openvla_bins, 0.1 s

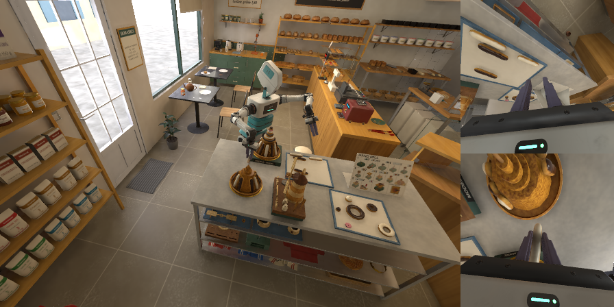R 159 31 1598, 1 72 70, -81 -40 42, 24. L 806 -180 1815, 30 95 10, 84 -31 44, 31. Base. Camera 1202, 5 -77 -64

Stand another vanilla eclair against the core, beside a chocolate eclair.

121 132 126 129 152 144 42 128 128 128 128 128 128 62 128 128 128
